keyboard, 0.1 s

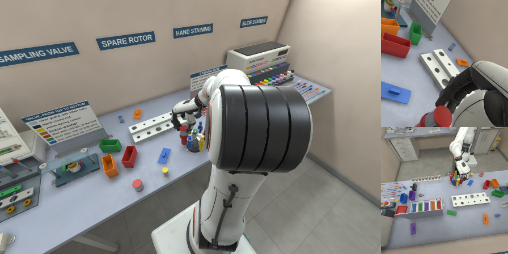R -37 551 546, -2 100 -1, -88 -1 48, 32, tips 21 38 176, 34 91 178, 8 91 177, -14 61 80, -31 59 72. Base. Head -32 45. Camera 702, 0 70 71, 100 0 0

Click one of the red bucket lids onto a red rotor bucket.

> x12 thumb -1 -19 5 index 1 8 3 middle 0 8 3
